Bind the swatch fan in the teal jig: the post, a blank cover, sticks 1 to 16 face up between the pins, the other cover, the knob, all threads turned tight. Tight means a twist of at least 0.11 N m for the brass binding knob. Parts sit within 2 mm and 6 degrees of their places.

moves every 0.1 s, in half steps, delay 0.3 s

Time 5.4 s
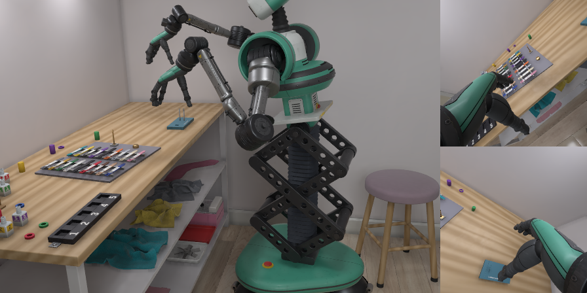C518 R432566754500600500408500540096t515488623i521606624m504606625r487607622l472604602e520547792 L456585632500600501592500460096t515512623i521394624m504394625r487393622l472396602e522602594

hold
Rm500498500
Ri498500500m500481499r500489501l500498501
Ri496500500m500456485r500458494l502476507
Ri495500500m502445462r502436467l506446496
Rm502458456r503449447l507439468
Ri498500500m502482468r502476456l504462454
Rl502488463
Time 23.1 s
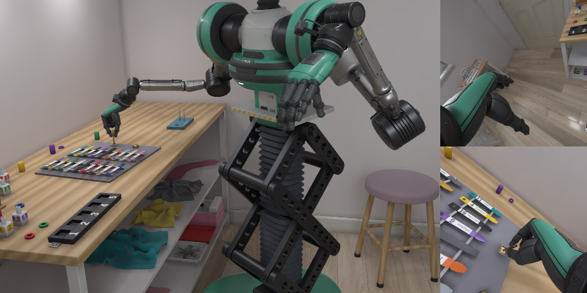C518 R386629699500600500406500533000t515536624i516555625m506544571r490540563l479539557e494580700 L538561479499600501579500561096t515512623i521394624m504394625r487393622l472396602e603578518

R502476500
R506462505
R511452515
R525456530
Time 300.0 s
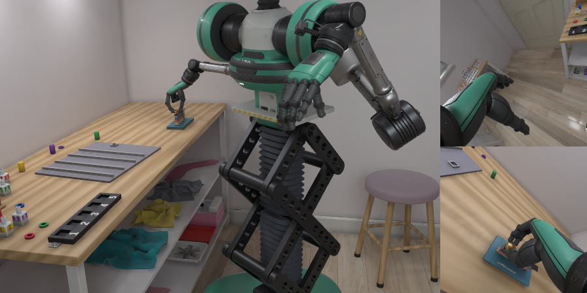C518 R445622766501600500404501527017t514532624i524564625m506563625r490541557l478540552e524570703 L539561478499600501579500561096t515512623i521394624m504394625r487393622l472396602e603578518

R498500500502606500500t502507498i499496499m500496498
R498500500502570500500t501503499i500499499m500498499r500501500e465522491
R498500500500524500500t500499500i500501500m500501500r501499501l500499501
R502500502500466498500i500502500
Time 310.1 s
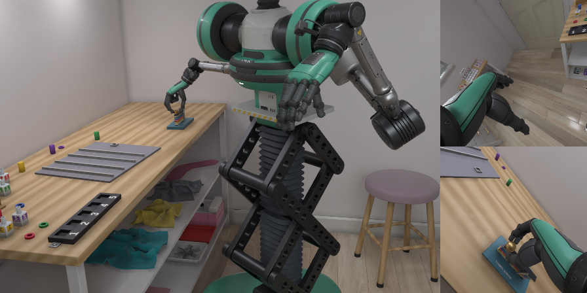C518 R445622766501600501402501482026t514527624i523567625m506568624r490541559l478541554e518567707 L538561479499600501579500561096t515512623i521394624m504394625r487393622l472396602e603578518

R502498500502488498500t500506499i500497499m500498499r500501499l501500499
R504500500500538498500t500511497i499496499m500496499r500500497l501500497
R502500500500576500500m500496499
R502502500500598500500t501510497i499494499m500494498r500500497l501500497
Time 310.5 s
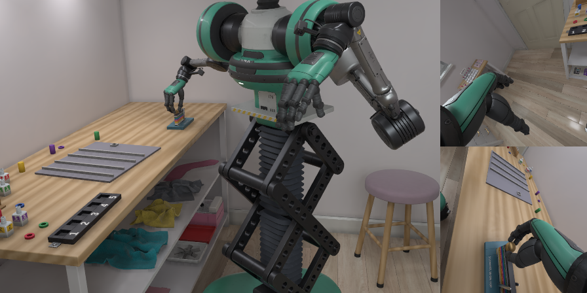C518 R445622766499600500429500429020t516529624i524564626m506565625r490540565l478539559e497558715 L538561479499600501579500561096t515512623i521394624m504394625r487393622l472396602e603578518

R502502500500610502500r500500497l501500498
R500502498500612502500l500500498e589546440
R500502498500608502500m499494498r499500497l500500498e561544443
R498502498500604502500l500500498
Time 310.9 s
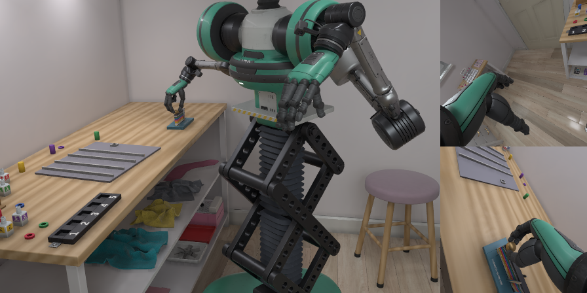C518 R445622766501600501406501467017t515532624i523563625m507565625r491540562l479539556e513565709 L539561479499600501579500561096t515512623i521394624m504394625r487393622l472396602e603578518

R498502498500604502500
R498502498500606502500t502510497r500501498l500501498e491546461
R498502500500610500500
R498500500500596500500t501506498i500498499m500497499l500500499
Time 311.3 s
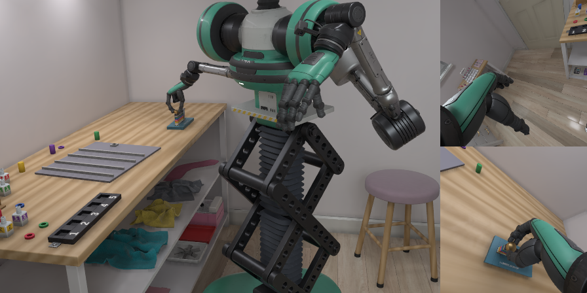C518 R445622766500600500410500544017t514531624i523562625m506564625r490540559l479539554e527574698 L538561478499600501579500561096t515512623i521394624m504394625r487393622l472396602e603578518

R498500500502556500500t500501500i500499500m500499500r500499501l500499501
R500500500502502498500t500499500i500501500m500501500
R502500500500442498500t500499500i500502500m500502500
R504500502500404498500t500498500i500503500m500503500
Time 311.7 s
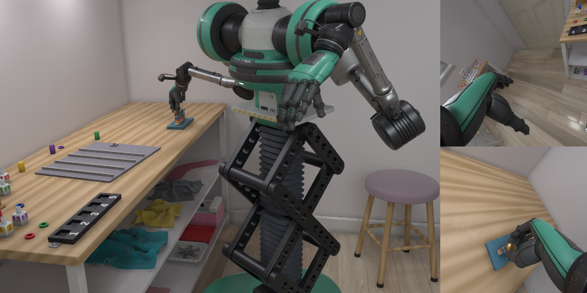C518 R445622766499600500465500594017t515531624i523562625m506564625r490541557l479540552e522583691 L538561478499600501579500561096t515512623i521394624m504394625r487393622l472396602e603578518

R504498502500394500500t500498500i500503500m500503500
R502498502500394500500t500497500i500503500e514450541
R500498502500396500500t500498500m500501500
R498496502500396502500m500499500r500500501
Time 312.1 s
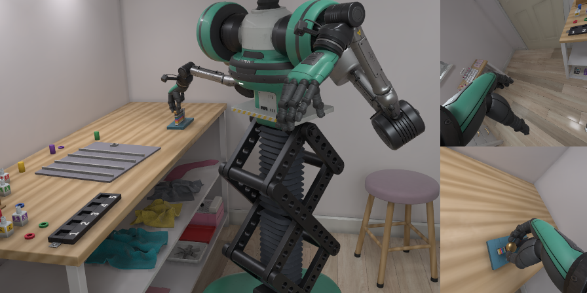C518 R445623765500600500439500579022t514529624i524565626m506566625r490540558l478539553e526579694 L538561478499600501579500561096t515512623i521394624m504394625r487393622l472396602e603578518

R498496504500392502500i500501500m500499500r500500502l501500502
R498498502500388500500t501502500i500497500m500498500r500501508l501500507
R498496500500392500500t501504500i500495500m500495500r500501507
R498498500500400500500i500495500l500500504
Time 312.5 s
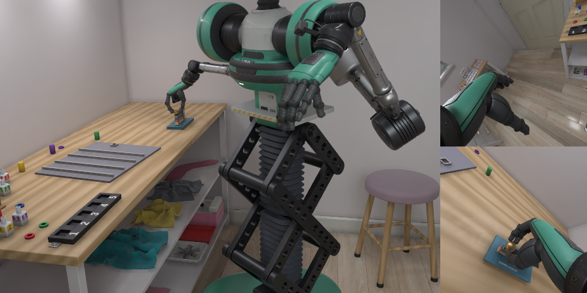C518 R445622766501600501401501515026t514527624i524568626m506568625r490540559l478539553e525570703 L538561479499600501579500561096t515512623i521394624m504394625r487393622l472396602e603578518

R498498500500424500500i500498500m500499500r500500501
R498498500500462498500t500506499i499496499m500499499r500500498l500501498
R502500500500510498500t501510497i499494498m500497498r500500497l501500497
R502500500500556500500r500500497l501500497
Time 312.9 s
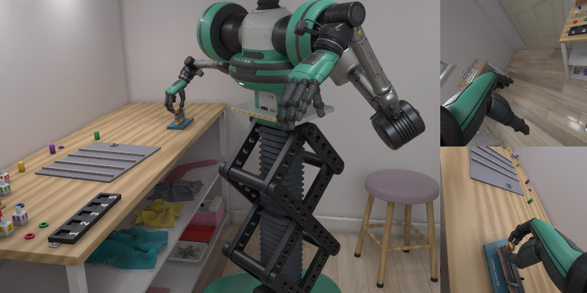C518 R445622766500600501419500441020t515529624i524565626m506564625r490540566l479539560e504561713 L538561479499600501579500561096t515512623i521394624m504394625r487393622l472396602e603578518

R504500500500586500500t501510497i499493498m500496499r500500497l501500497
R502502498500604500500r500500497
R500502498500612502500r500500497l500500498
R500502498500610502500t503509498r500500497l500500498e579540443
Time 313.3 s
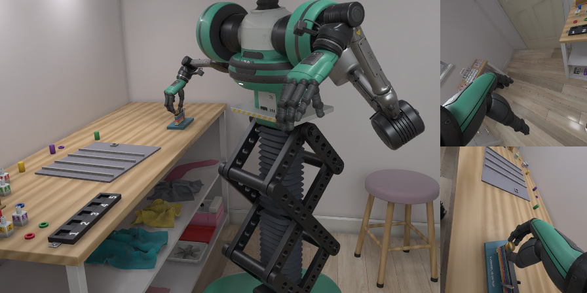C518 R445622766500600501419501442017t515531624i524564626m506563624r490540563l479539557e504561713 L538561479499600501579500561096t515512623i521394624m504394625r487393622l472396602e603578518

R500502498500606502500
R498502498500602502500r500501497l500501498e532536455
R498500498500600502500
R498500498500604502500
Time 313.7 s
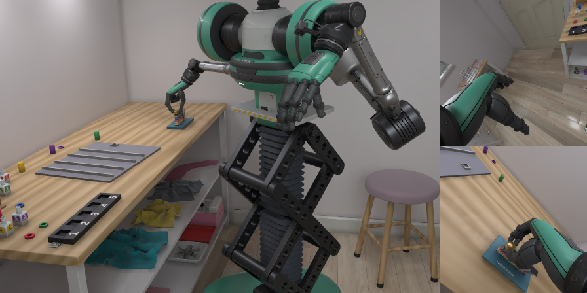C518 R445622766501600500401501515017t514532624i524564625m506562624r491540560l479539554e524570703 L538561478499600501579500561096t515512623i521394624m504394625r487393622l472396602e603578518

R498502498502610500500r499501499l500501499
R498500500502586500500
R498498500502542500500
Rt504510498r500501499l500501499
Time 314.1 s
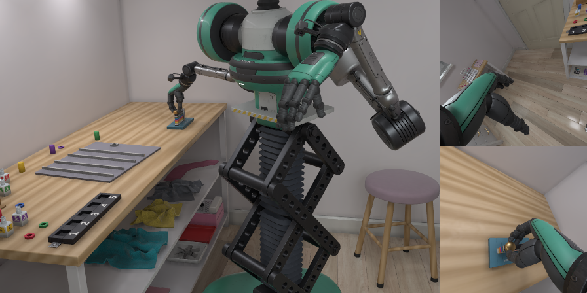C518 R445622766500600499438501578017t514531624i524564625m506562624r491541557l479540552e527578695 L538561479499600501579500561096t515512623i521394624m504394625r487393622l472396602e603578518

Rt503508498i499494498
Rt503506499i499495499m500498500
R498500500500502500500t501503500i500498500m500499500
Rt499500500i500499500m500500499r500499501l500499501
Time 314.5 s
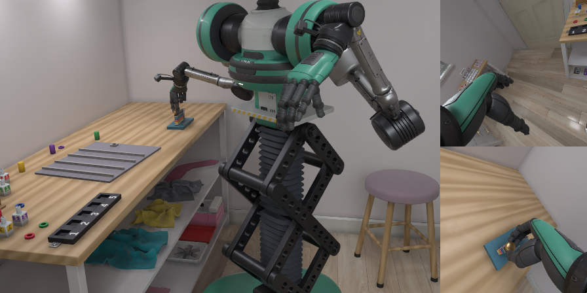C518 R445622766500600500472500596017t514531624i524564625m506562624r490542557l478541551e521583692 L538561479499600501579500561096t515512623i521394624m504394625r487393622l472396602e603578518

R500502500500472500500t500499500i500501500m500501500
R500502500500426500500i500502500m500502500
R504500502500400500500t500498499i500503499m500503500
R504496504500394500500t500497500i500503500m500504500e529446534
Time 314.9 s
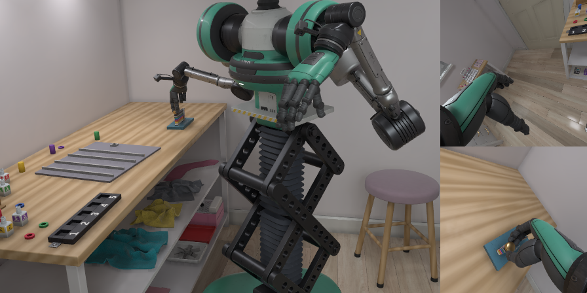C518 R445622766500600500473500596018t514530624i524564626m506562625r490542556l478542551e521583692 L538561479499600501579500561096t515512623i521394624m504394625r487393622l472396602e603578518

R502494504500396502500t500497500
R500496502500396502500
R500498502500394502500r500500503l501500502
R498498502500390502500r500499504l500500503
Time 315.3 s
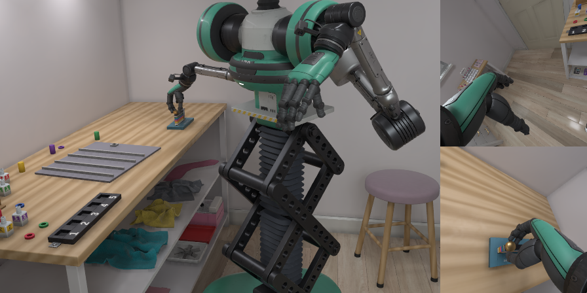C518 R445623765501600500421501561023t514528624i524567625m506566624r490541557l478541552e528574697 L539561479499600501579500561096t515512623i521394624m504394625r487393622l472396602e603578518

R498496502500390502500t501504500i500494499m500498500r500499509l501498507
R498498502500396500500t501505500m500497500
R498500502500404500500m500497501
R500498500502434500500t500499500i499500500m500501501
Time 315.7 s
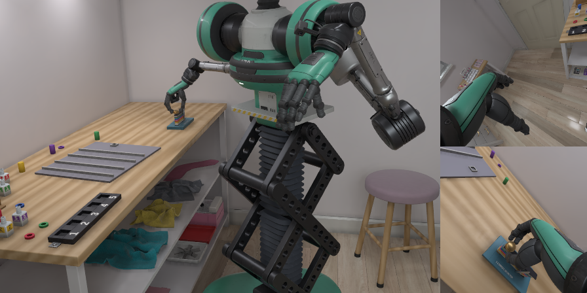C518 R445622766500600500401500488027t514526624i524568626m506567625r490541559l478541554e519567707 L538561479499600501579500561096t515512623i521394624m504394625r487393622l472396602e603578518

R500498498502474498500t500503499i499498500m500500499r500500499
R504502500500524498500t500508498i499496499m500498498r500500497l500501498
R504502500500568498500t501510498i500495499m500496499l501500497
R504502500500594500500t501507499r500500497l501500497
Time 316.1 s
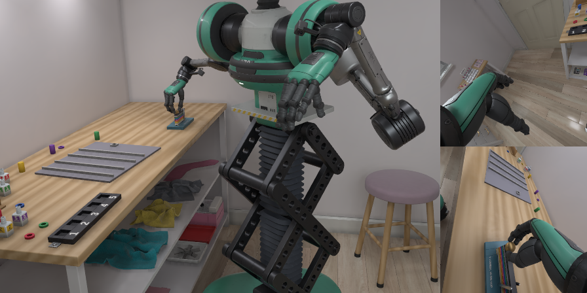C518 R445622766499600500429499430020t515529624i524564625m506565625r490540566l479539559e498557715 L538561479499600501579500561096t515512623i521394624m504394625r487393622l472396602e603578518

R502502500500606502500t502507498m500496499r500500497l501501498
R500502500500612502500t502508498i499495499r500500497l500500498e596544444
R498502498500612502500t502509497m500496498r500500497l500500498e560562433
R498502498500610502500r500500497l500500498e530568431
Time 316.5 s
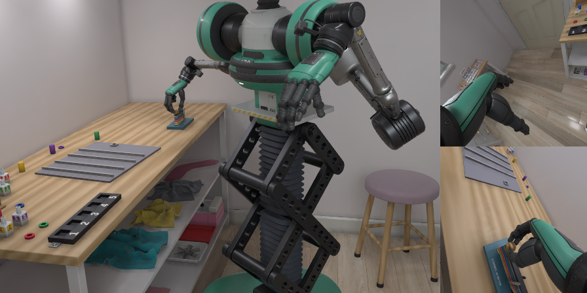C518 R445622766501600501408501462018t515532624i524563625m506565625r490540563l479539557e512564711 L538561479499600501579500561096t515512623i521394624m504394625r487393622l472396602e603578518

R500502500500610502500l500501498
R500502500500610500500i499495498r500501497l500501498e490552451
R498500500502612500500
R498500500502602500500t501506499i499497499m500497499r500500499e454538476
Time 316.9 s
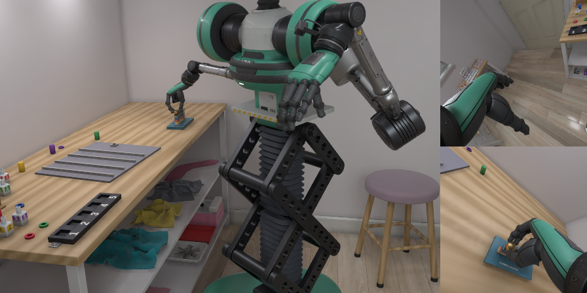C518 R445622766500600500408500540017t515532624i524563625m506565624r490540560l479540554e525575698 L538561478499600501579500561096t515512623i521394624m504394625r487393622l472396602e603578518

R498500500502562500500t500501500i500499500m500499500r500499501l500500501
R500500502502510500500t500499500i500501500m500501500
R502500502500448498500i500502500m500502500r500500501
R502500502500408498500t501499500i500503500m500503500
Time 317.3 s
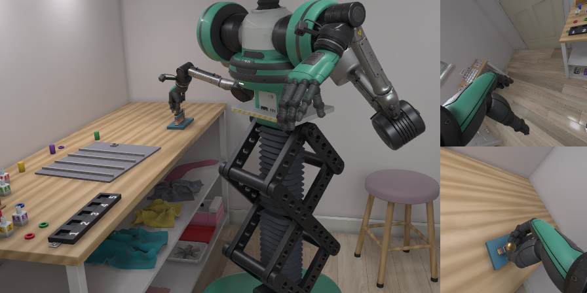C518 R445623765499600500463500593017t515532624i524563625m506565624r490541557l479541552e520585690 L538561478499600501579500561096t515512623i521394624m504394625r487393622l472396602e603578518

R502498502500394500500t500498500i500503500m500503500
R502496502500394502500
R500496504502396502500m500499500
R500496504502396502500t500499500i500502500r500500502l500499501e464468545
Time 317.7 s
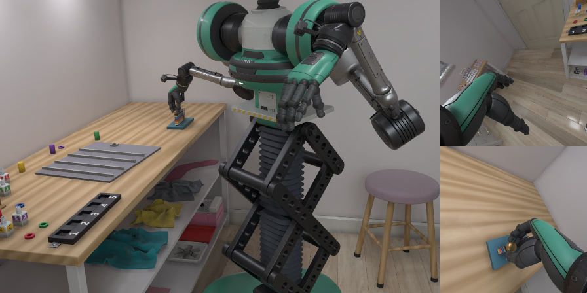C518 R445623765501600500440500580021t515530624i524565625m506567624r491540559l478541553e524581692 L538561478499600501579500561096t515512623i521394624m504394625r487393622l472396602e603578518

R500496502500392500500t500498500m500499500l500500502
R498498500500388500500t500500501i499499501m500500501r499500507l501499506
R498498502500392500500t500503501i499496501m500497501
R498500502500400500500t500504500i500495500m500496501
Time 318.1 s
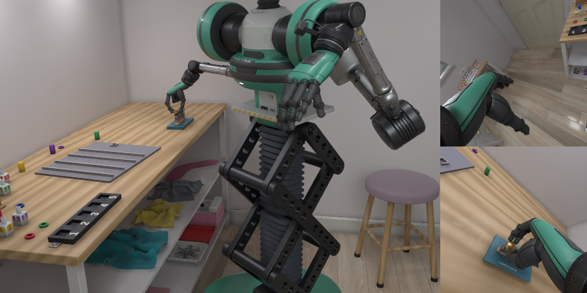C518 R445623766501600501401501516024t515528624i524567625m506567624r491540559l478540553e524571702 L538561479499600501579500561096t515512623i521394624m504394625r487393622l472396602e603578518

R498498500500422500500t500502499i500497499m500499499
R500498498500458498500t501506499i500495499m500498499r500500499
R502498500500504498500t501511497i499494498m500496498r500500497l500500497
R502500502500552498500t501513497m500495499
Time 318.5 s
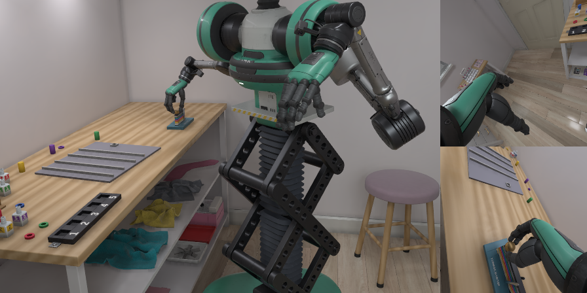C518 R445622766500600501418500442021t515529625i524565626m506565626r490540566l479539559e504561713 L538561479499600501579500561096t515512623i521394624m504394625r487393622l472396602e603578518

R504502500500584500500i499494498r500500497
R502502500500602502500r500500497l501501498
R500502498500610502500l501501498
R500502498500610502500t503511497r500500497l501501498e581542443
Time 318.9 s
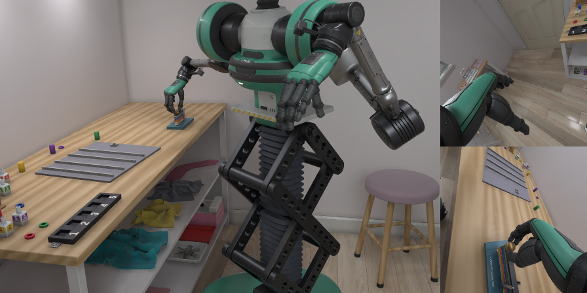C518 R445622766500600500419501441018t514531624i524563625m506564625r490540563l479539557e502561713 L538561479499600501579500561096t515512623i521394624m504394625r487393622l472396602e603578518

R500502498500606502500t503510497r500501497l500500498e557540445
R498502498500604502500
R498502498500604500500r500501497l500500498
R498502498502608500500e483548461
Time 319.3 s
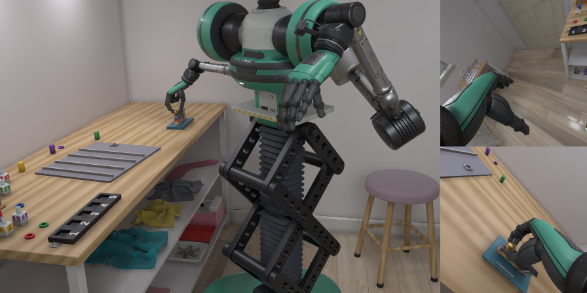C518 R445622766500600500401500513018t514531624i524563625m506564625r490540560l479540555e523571702 L538561478499600501579500561096t515512623i521394624m504394625r487393622l472396602e603578518

R498502500502610500500
R498500500502586500500t502511497m499495498r500501499l500501499
R498500502502542500500
hold
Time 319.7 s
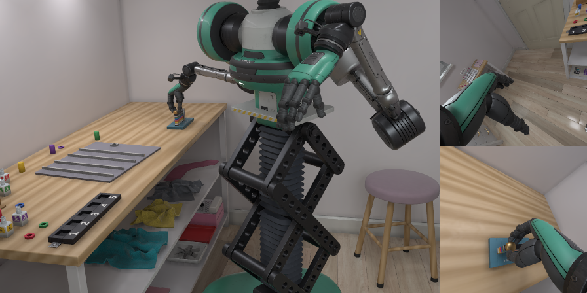C518 R445623765500600500438500578018t515531624i524563625m506564625r490541557l478540552e526579694 L539561479499600501579500561096t515512623i521394624m504394625r487393622l472396602e603578518

Rt503511497m500495498r500502499
R500500500r500501499
Rt501505499i499497499m500498499
Rt499500500i500501500m499500500r500499501
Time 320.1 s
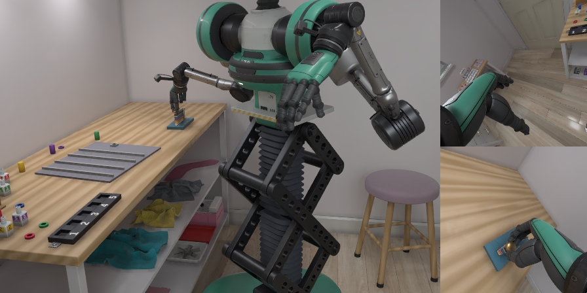C518 R445622766499600501472499596017t514531624i524563625m506564625r490542556l478541551e520584691 L538561479499600501579500561096t515512623i521394624m504394625r487393622l472396602e603578518

R500500500500472500500t500499500m500501500
R500500500498428498500t500499500i500502500m500502500
R502500502500400498500t500498500i500502500m500503500
R504498502500394502500t500497500i500503500m500503500
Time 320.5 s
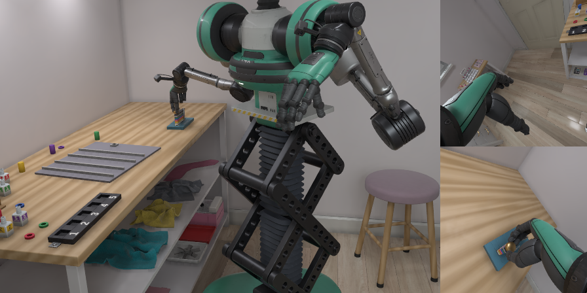C518 R445622766500600501472499596019t514530624i524564625m506564625r490542556l478541551e520584691 L538561479499600501579500561096t515512623i521394624m504394625r487393622l472396602e603578518

R502496502500396502500e507454540
R500496504500396502500t500498500r500499502l500499501
R498496502500394502500r500499504l501498505
R500498502500392500500t501499500
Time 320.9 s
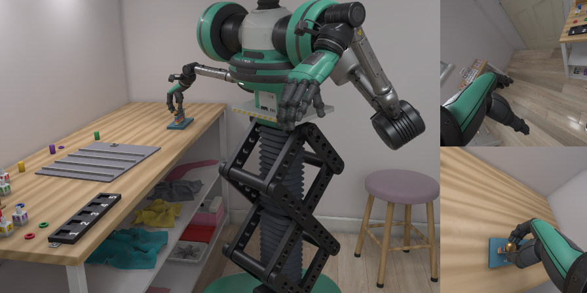C518 R445623765501600500421501561024t514528624i524567625m505567625r490542557l478541551e528575697 L538561479499600501579500561096t515512623i521394624m504394625r487393622l472396602e603578518

R500498502500390500500t501505500i500496500m501497501r500499507l501499507
R498498502500396500500i500495500m501496501
R498498500500404500500i500495500m500496500
R500498500500434500500t500502499i499499499m500499499
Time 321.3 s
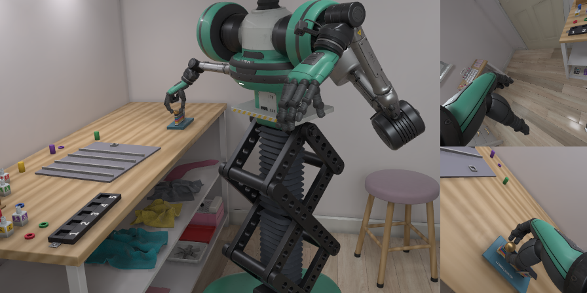C518 R445622766501600501401501488027t514526624i524568625m506568625r490541560l479539555e519568706 L538561479499600501579500561096t515512623i521394624m504394625r487393622l472396602e603578518

R500498500t500506498i499497499m500498499r500501499l500500498
R502502500500524498500t501511496i499495498m500496498r500500497
R502502500500568498500t500510497l501500497
R504502500500594500500t501509498i499494499r500500497l501500497
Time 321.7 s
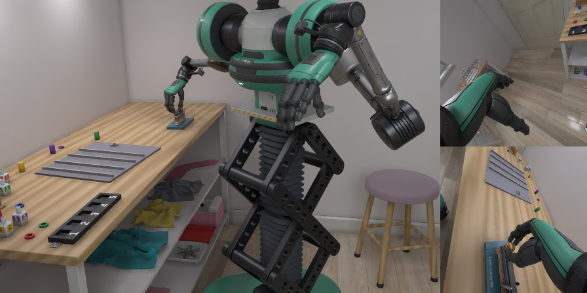C518 R445622766499600500429500430020t515530625i524564626m506564625r490540565l479539560e497558715 L538561479499600501579500561096t515512623i521394624m504394625r487393622l472396602e603578518

R502502500500608502500r500500497
R500502500500612502500l500500498
R500502498500608502500r499500497l500500498e573538444
R500502498500606502500
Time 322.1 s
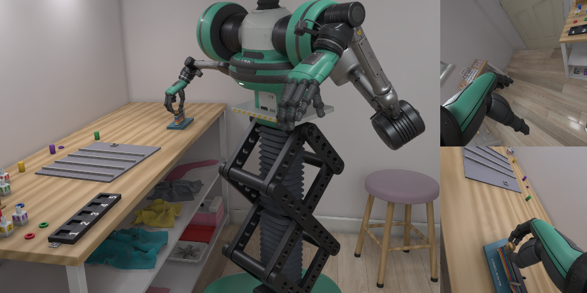C518 R445623766501600500408501462017t514532623i524564625m506564624r491540562l479539557e511564710 L538561479499600501579500561096t515512623i521394624m504394625r487393622l472396602e603578518

R498502498500606502500r500501497l500501498e526538456
R498502498502606500500
R498502500502608500500
R498500500502606500500t502507498i500496499m500497499l500500499
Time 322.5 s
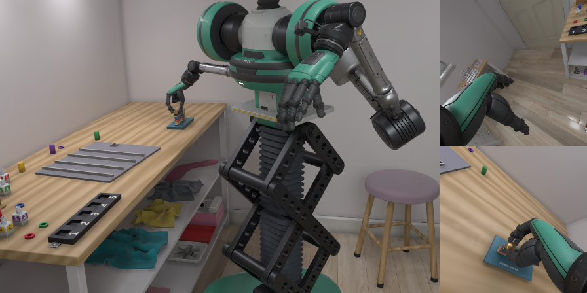C518 R445623766500600500408501539017t514531624i524564625m506564624r490540559l479539554e527572700 L538561478499600501579500561096t515512623i521394624m504394625r487393622l472396602e603578518

R498500500502570500500t501502500i500499500m500499500l500499500
R500500502502522500500t500499500i500501500m500501500r500500501l500500501
R500500502500460500500t500499500i500502500l500500501
R502500502500412500500t500498500i500502500m500502500
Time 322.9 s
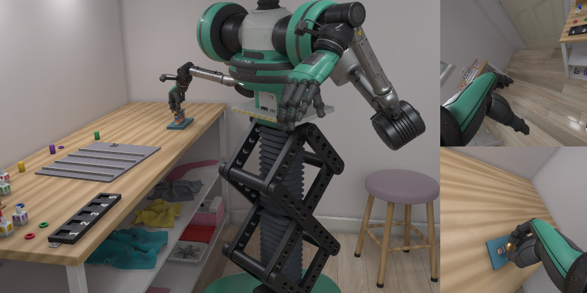C518 R445623765500600500461500592017t514531624i524564625m506564624r491541557l479540552e523582693 L538561478499600501579500561096t515512623i521394624m504394625r487393622l472396602e603578518

R504498502500394500500t500498500i500503500m500503500
R502496502500394500500t500498500m500503500e517450537
R500496502502396502500t500498500
R498496502500396502500t501498500r500499504l500500502
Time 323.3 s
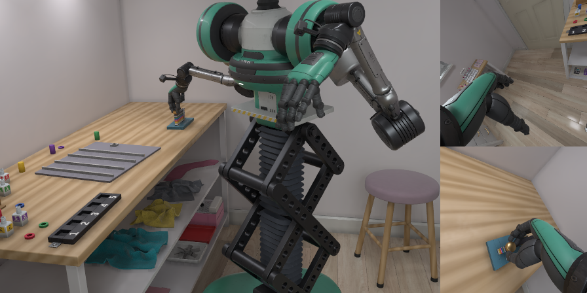C518 R445623766500600500443500582021t514529624i524566626m506565624r491541558l478540553e526579694 L538561479499600501579500561096t515512623i521394624m504394625r487393622l472396602e603578518

R500498504500394500500t501498500
R498498502500390502500t501500500i500499500m500501501r499500507l501499506
R498498500500392502500t500504500i500494500m500496501
R498498502500398500500
